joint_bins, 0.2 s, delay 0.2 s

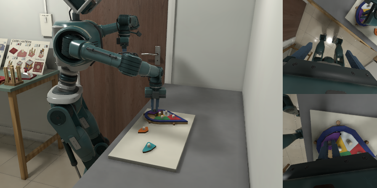R joints 80 33 -104 96 -100 73 -23, 448 -130 54, -1 0 -100, 100 -2 -1, 13. L joints 103 27 -80 127 -71 96 -78, 283 58 301, 0 0 -100, 0 -100 0, 110. Torso joints 432. Base. Camera 319 -1470 607, 4 94 -33, 100 -4 2

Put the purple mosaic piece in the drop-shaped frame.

128 128 128 128 128 128 128 0 128 128 128 128 128 128 128 255 128 128 128 128
